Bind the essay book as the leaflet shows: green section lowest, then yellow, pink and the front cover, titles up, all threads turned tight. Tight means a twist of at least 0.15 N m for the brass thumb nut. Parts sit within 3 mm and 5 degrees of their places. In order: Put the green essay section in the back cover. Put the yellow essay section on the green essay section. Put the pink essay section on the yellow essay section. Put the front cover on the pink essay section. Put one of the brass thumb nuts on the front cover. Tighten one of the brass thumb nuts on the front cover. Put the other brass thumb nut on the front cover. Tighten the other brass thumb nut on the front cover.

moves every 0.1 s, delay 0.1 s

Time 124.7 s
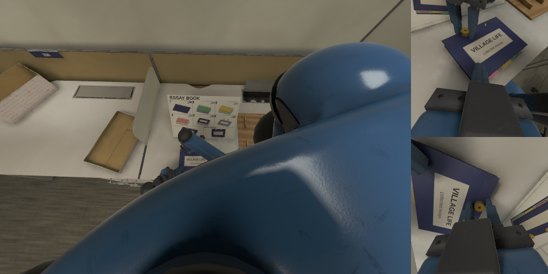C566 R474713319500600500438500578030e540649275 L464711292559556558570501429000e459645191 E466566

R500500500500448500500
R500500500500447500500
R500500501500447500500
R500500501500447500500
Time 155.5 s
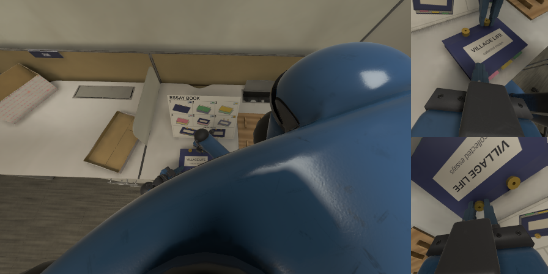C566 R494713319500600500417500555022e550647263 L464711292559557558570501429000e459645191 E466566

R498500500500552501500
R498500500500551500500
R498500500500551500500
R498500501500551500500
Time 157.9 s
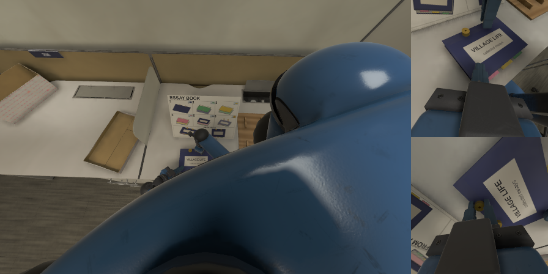C567 R494713319500600500449500414022e551647263 L464711292559556558570501429000e459645191 E466566

R500499500
R500500500
hold
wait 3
R500500500500477500500
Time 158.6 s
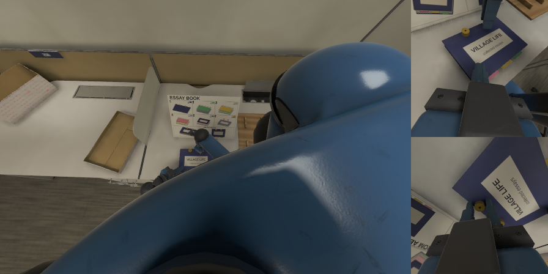C566 R494713319500600500446500416030e551647263 L464711292559556558570501429000e459645191 E466566

R500500501500454499500
R500500501500447499500
R499500500500446500500
R500500500500446500500
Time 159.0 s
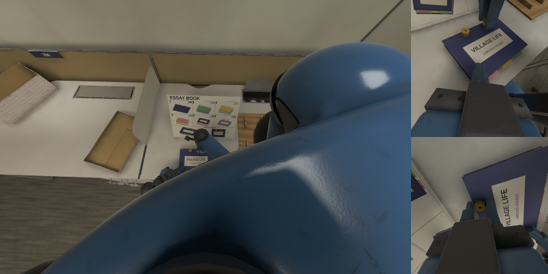C566 R494713320501600500498500400030e550647264 L464711292559556558570501429000e459645191 E466566

R500500500500447500500
R500500501500446500500
R500500501500446500500
R500500500500446500500
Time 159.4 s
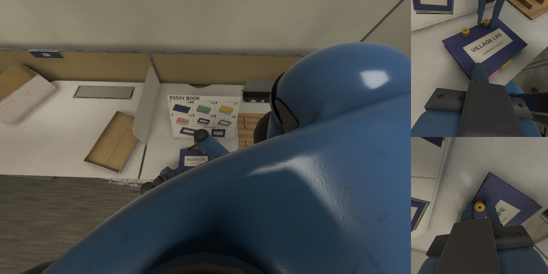C566 R494713320500600501572500431030e551647264 L464711292559556558570501429000e459645191 E466566

R499500500500446500500
R499500500500446499500
R500500500500446499500
R500500500500446500500
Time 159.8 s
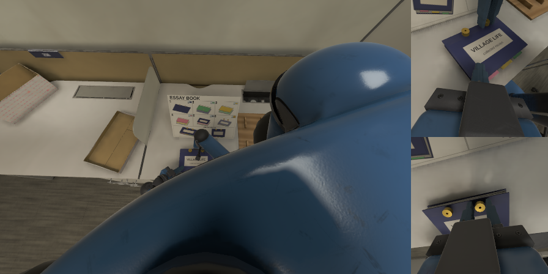C566 R494713319500600501600500507030e551647264 L464711292559556558570501429000e459645191 E466566

R500500501500446500500
R500500501500446500500
R500500500500446500500
R500500500500446499500
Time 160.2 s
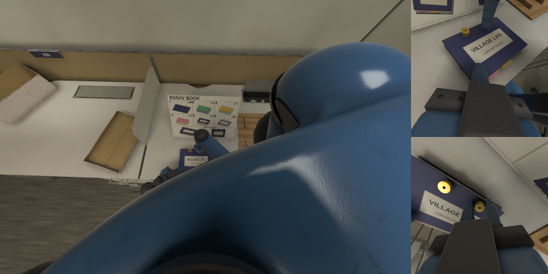C566 R494713320499600501563500578030e551647263 L464711292559556558570501429000e459645191 E466566

R499500500500446499500
R499500500500446500500
R500500500500446500500
R500500500500446500500
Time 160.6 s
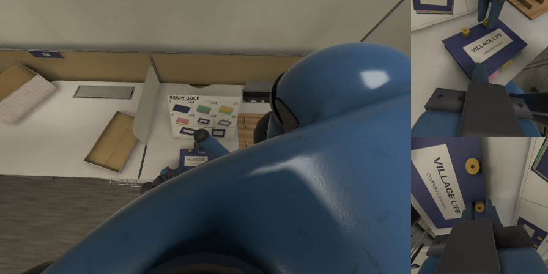C566 R494713319499600500485500599030e551647263 L464711292559556558570501429000e459645191 E466566

R500500500500446500500
R500500500500446500500
R500500501500446500500
R500500501500446500500
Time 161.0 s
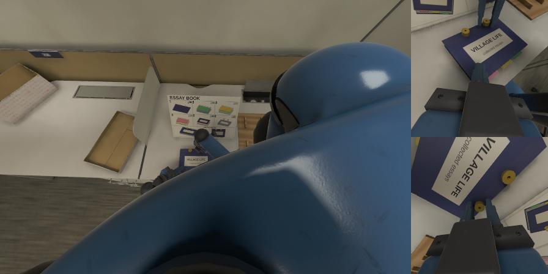C566 R494713319499600500417500555030e551647263 L464711292559556558570501429000e459645191 E466566

R500500500500446500500
R500500500500447500500
R499500500500450500470
R499500500500468500500
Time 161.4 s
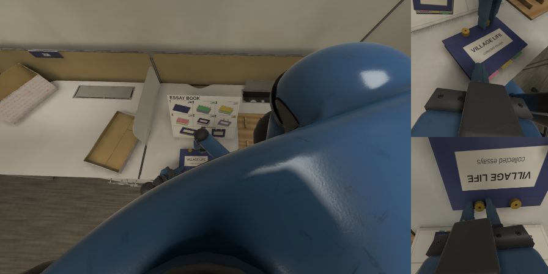C566 R494713319500600499401500486030e550647264 L464711292559556558570501429000e459645191 E466566

hold
hold
R500500501500500500500
hold
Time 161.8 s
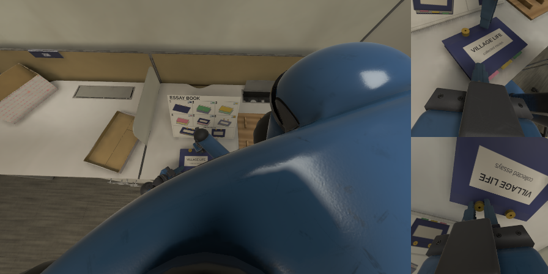C566 R494713319500600499413500450021e550647264 L464711292559556558570501429000e459645191 E466566

hold
hold
hold
R500500500500523500500
R500500500500546500500
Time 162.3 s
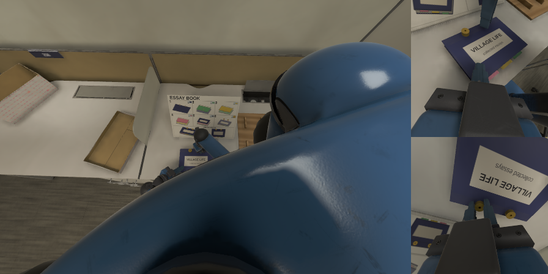C566 R494713319500600499411500454021e550647264 L464711292559556558570501429000e459645191 E466566

R499500500500553500500
R499500500500554500500
R499500500500554500500
R499500501500554500500
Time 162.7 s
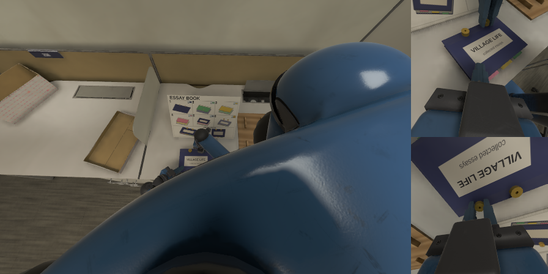C566 R494713319500600499406500533021e550647264 L464711292559557558570501429000e459645191 E466566

R499500501500554500500
R499500501500554500500
R499500501500554500500
R499500501500554500500
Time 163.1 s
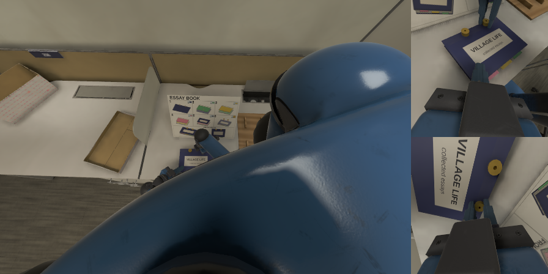C566 R494713320499600500461500592020e550647264 L464711292559556558570501429000e459645191 E466566

R499500501500555500500
R499500501500555500500
R499500501500554500500
R500500501500553500500
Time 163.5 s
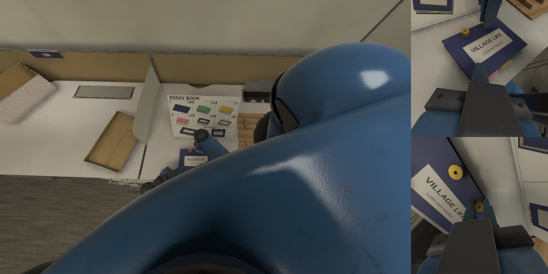C566 R494713320500600500542500591020e551647264 L464711292559556558570501429000e459645191 E466566

R500500501500554500500
R500500501500554500500
R500500501500554500500
R500500501500554500500
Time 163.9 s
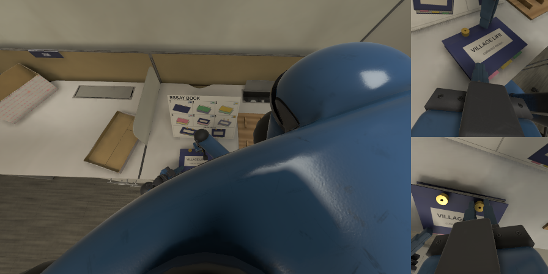C566 R494713320500600501595500531020e551647264 L464711292559556558570501429000e459645191 E466566

R500500501500554500500
R500500501500554500500
R500500500500555500500
R500500500500554500500
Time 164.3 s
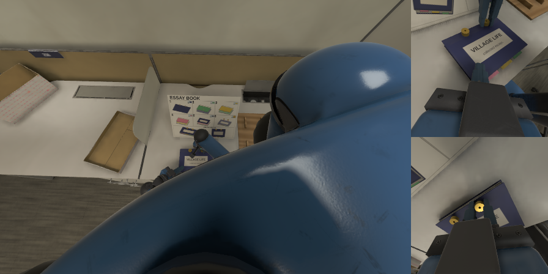C566 R494713320500600500587500451020e551647264 L464711292559556558570501429000e459645191 E466566

R500500500500554500500
R500500500500554500500
R500500500500554500500
R500500500500554500500
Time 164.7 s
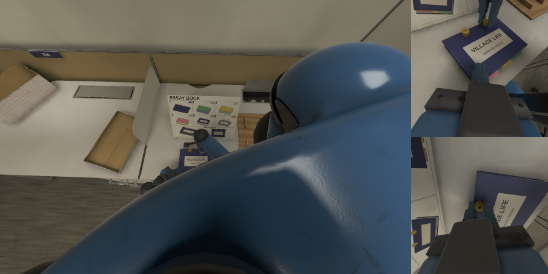C566 R494713319501600500523500403020e550647264 L464711292559556558570501429000e459645191 E466566

R500500500500554500500
R500500500500550500510
R500500500500532500500
hold
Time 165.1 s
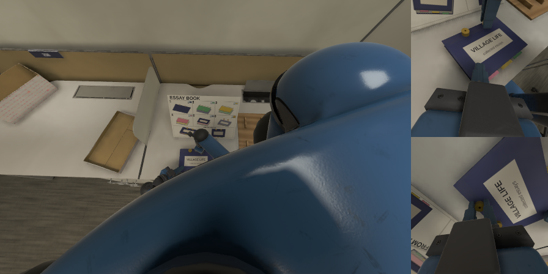C567 R494713319500600500449500414020e550647264 L464711292559556558570501429000e459645191 E466566

R500500500500502500500
hold
hold
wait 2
R499500501500477500500
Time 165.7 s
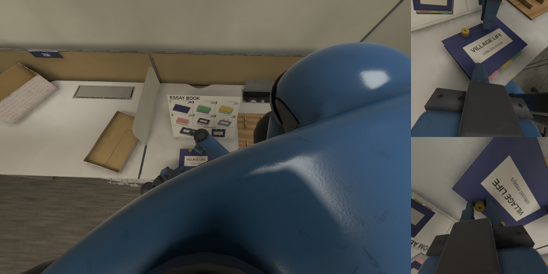C566 R494713319500600500445500416030e550647264 L464711292559556558570501429000e459645191 E466566

R500500501500454500500
R500500500500447501500
R500500500500448501500
R500500500500447500500
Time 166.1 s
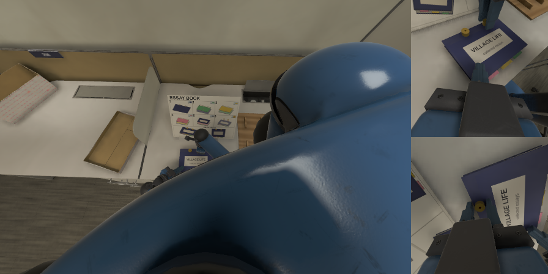C566 R494713319500600500497500400030e550647264 L464711292559556558570501429000e459645191 E466566

R500500500500447499500
R499500500500447500500
R499500500500447500500
R500500501500447500500
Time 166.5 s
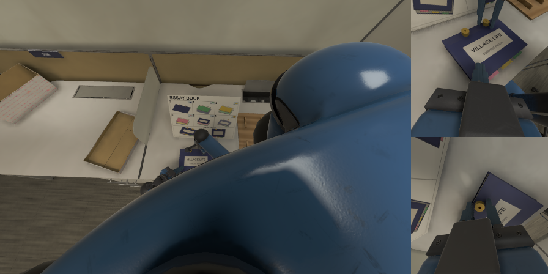C566 R494713319500600500570500429030e551647264 L464711292559556558570501429000e459645191 E466566

R500500501500447500500
R500500500500447500500
R500500500500447500500
R500500500500447500500
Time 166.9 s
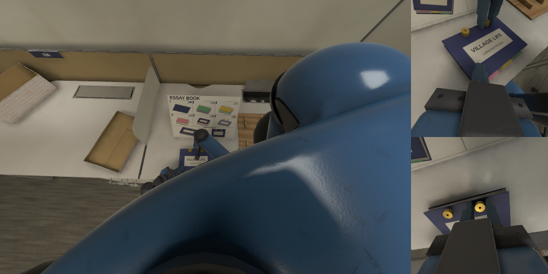C566 R494713319500600500600500502030e551647264 L464711292559556558570501429000e459645191 E466566

R500500500500447499500
R500500500500447499500
R500499501500448500500
R500499501500447500500
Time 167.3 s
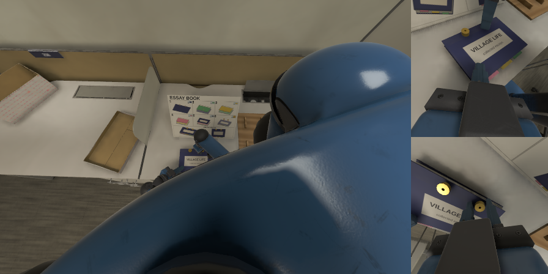C566 R494713319500600500567500574030e551647264 L464711292559556558570501429000e459645191 E466566

R500500500500447500500
R499500500500447500500
R499500500500447500500
R500500500500447500500
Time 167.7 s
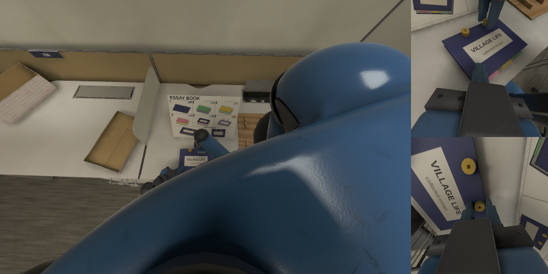C566 R494713319500600500492500600030e551647264 L464711292559556558570501429000e459645191 E466566

R500500500500447500500
R500500500500448500500
R500500501500447500500
R500500501500447500500
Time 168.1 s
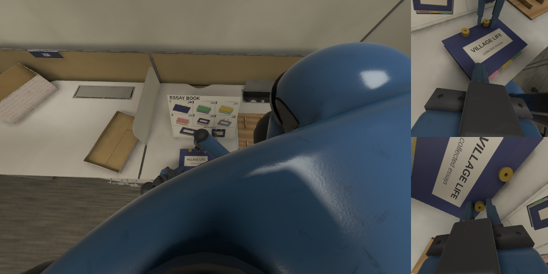C566 R494713319500600500422500563030e551647264 L464711292559556558570501429000e459645191 E466566

R500500500500447500500
R499500500500447500500
R499500500501451500469
R500500500501470500500
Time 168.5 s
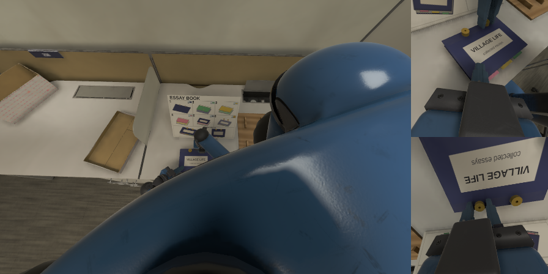C566 R494713319500600500401500487030e550647264 L464711292559556558570501429000e459645191 E466566

R500500500500489500500
hold
R500500501
hold
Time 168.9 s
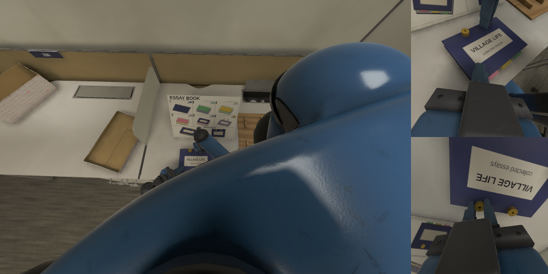C566 R494713319500600500408500460021e551647264 L464711292559556558570501429000e459645191 E466566

hold
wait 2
R500500500500523500500
R500500500500545500500
R500500500500552500500
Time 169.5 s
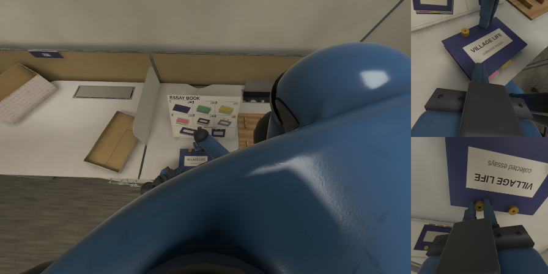C566 R494713320500600500406500465021e551647264 L464711292559556558570501429000e459645191 E466566

R500500500500553500500
R500500500500553500500
R499500500500553500500
R499500500500553500500
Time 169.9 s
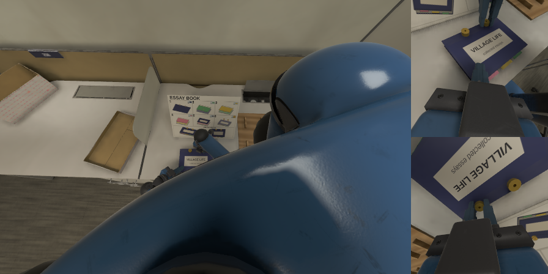C566 R494713319500600500414500551020e551647264 L464711292559556558570501429000e459645191 E466566

R499500500500553500500
R500500500500553500500
R500500500500553500500
R500500500500553500500
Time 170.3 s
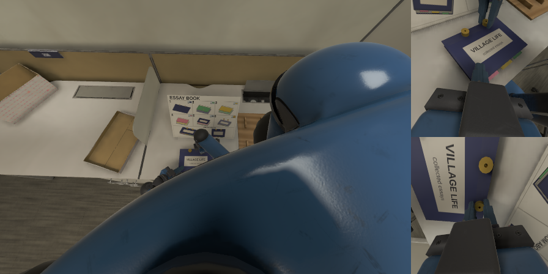C567 R494713319500600500478500598020e550647264 L464711292559556558570501429000e459645191 E466566

R499500500500553500500
R499500500500553500500
R499500500500553500500
R500500501500553500500
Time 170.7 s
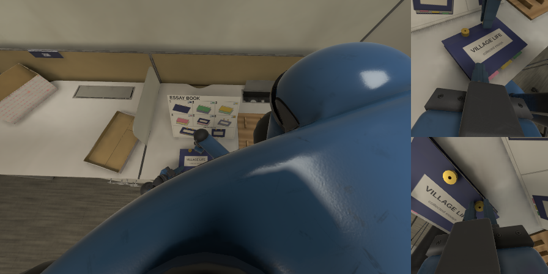C567 R494713319500600500556500583020e550647264 L464711292559557558570501429000e459645191 E466566

R500500501500553500500
R500500501500553500500
R500500501500553500500
R500500500500552500500
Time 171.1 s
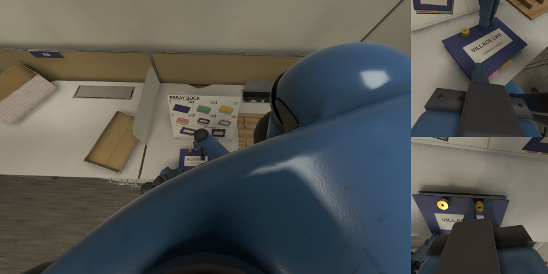C566 R494713320500600500599500516020e550647264 L464711292559556558570501429000e459645191 E466566

R500500500500553500500
R500500500500553500500
R500500501500553500500
R500500501500553500500
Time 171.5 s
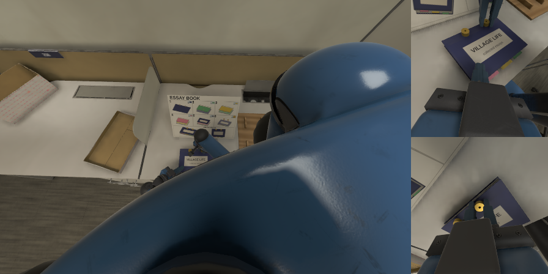C567 R494713319500600500580500440020e551647264 L464711292559556558570501429000e459645191 E466566

R500500501500553500500
R500500500500553500500
R500500500500553500500
R500500500500553500500
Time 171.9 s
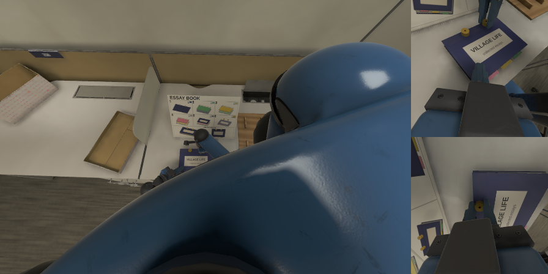C566 R494713319500600500511500401020e551647264 L464711292559556558570501429000e459645191 E466566

R500500500500549500510
R500500500500530500500
R500500500500511500500
hold
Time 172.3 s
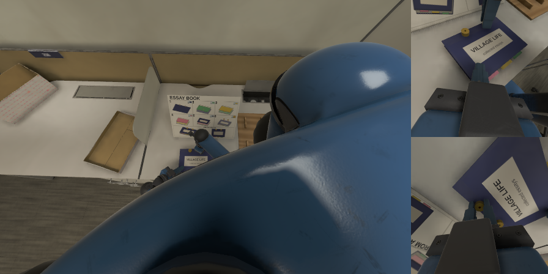C566 R494713319500600500447500415020e551647264 L464711292559556558570501429000e459645191 E466566

hold
hold
hold
hold
R500500501500478499500
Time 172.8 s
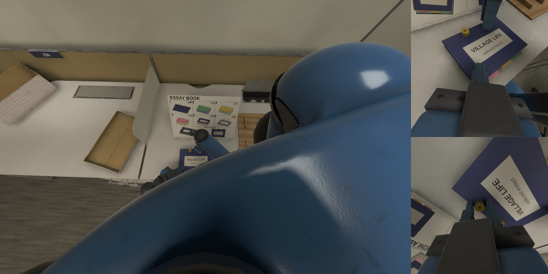C566 R494713319500600500446500416030e551647263 L464711292559556558570501429000e459645191 E466566

R500500501500456499500
R499500500500450500500
R500500500500450500500
R500500500500449500500
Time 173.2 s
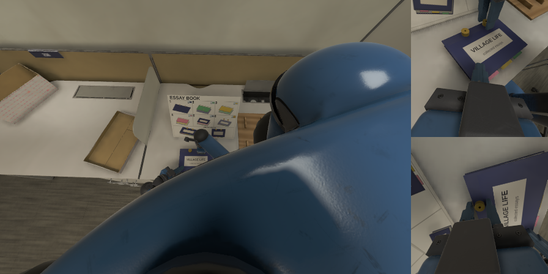C566 R494713319500600500504500400030e551647264 L464711292559556558570501429000e459645191 E466566

R500500500500449500500
R500500500500449500500
R500500501500449499500
R500500501500449499500
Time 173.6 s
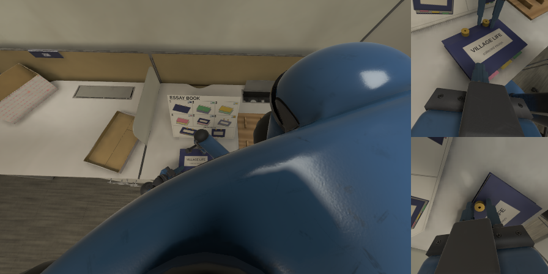C566 R494713319500600501574501432030e551647263 L464711292559556558570501429000e459645191 E466566

R499500500499449500500
R500500500499449500500
R500500501500449500500
R500500500500449500500
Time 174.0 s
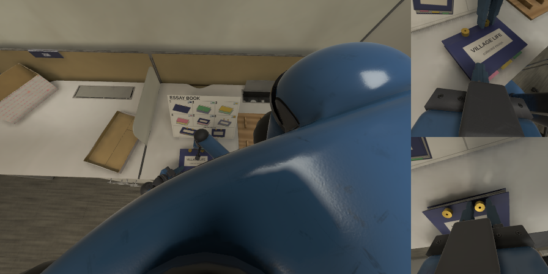C566 R494713319500600500600500504030e550647264 L464711292559556558570501429000e459645191 E466566

R499500500500449500500
R499500500500450500500
R500500500500449500500
R500500500500449500500
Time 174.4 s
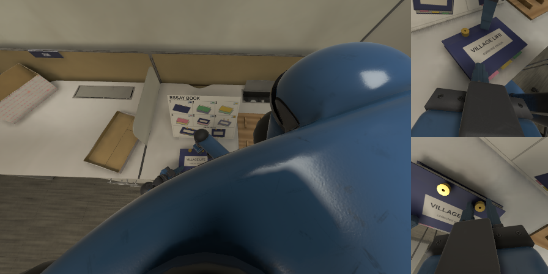C566 R494713319500600500568500573030e551647264 L464711292559556558570501429000e459645191 E466566

R500500501500449500500
R500500501500449500500
R500500500500449500500
R499500500500449500500
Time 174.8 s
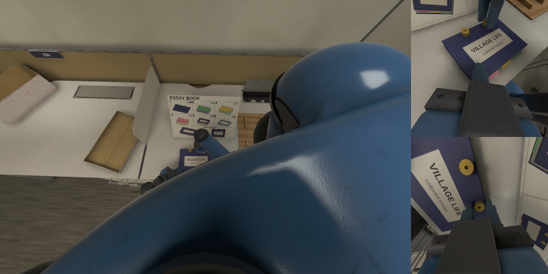C566 R494713320499600500507500600030e550647264 L464711292559556558570501429000e459645191 E466566

R499500500500449500500
R500500500501450500500
R500500500501449500500
R500500500500449500500
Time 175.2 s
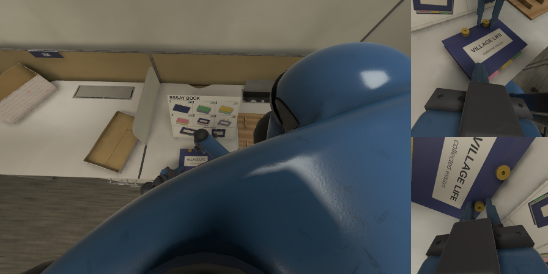C566 R494713319500600500428500569030e550647264 L464711292559556558570501429000e459645191 E466566

R500500501500449500500
R500500501500449500500
R500500500500449500500
R500500500500449500500
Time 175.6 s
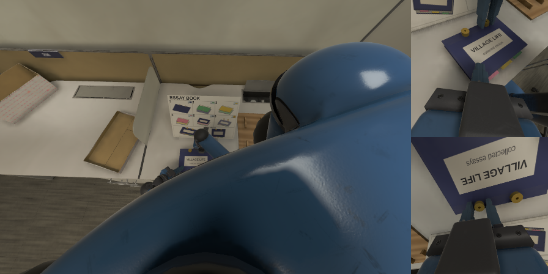C566 R494713320500600500400500497030e550647264 L464711292559556558570501429000e459645191 E466566

R500500500500453500470
R499500501500471500500
R499500501500489500500
R500500500
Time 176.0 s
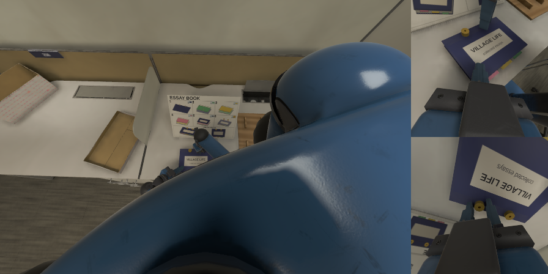C566 R494713320500600500416500445029e550647264 L464711292559556558570501429000e459645191 E466566

hold
hold
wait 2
R500500500500522500500
R500500500500544500500
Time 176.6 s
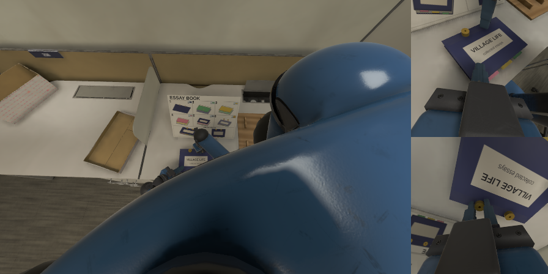C567 R494713320500600500417500445022e550647264 L464711292559556558570501429000e459645191 E466566

R500500500500551500500
R499500500500551500500
R499500500500551500500
R499500500500551500500
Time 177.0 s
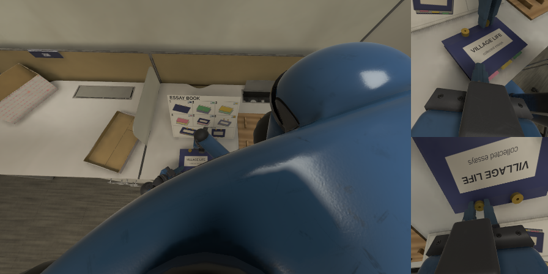C567 R494713320500600500401500513022e550647264 L464711292559556558570501429000e459645191 E466566

R499500500500551500500
R499500500500551500500
R498500500500550500500
R498500500500551500500
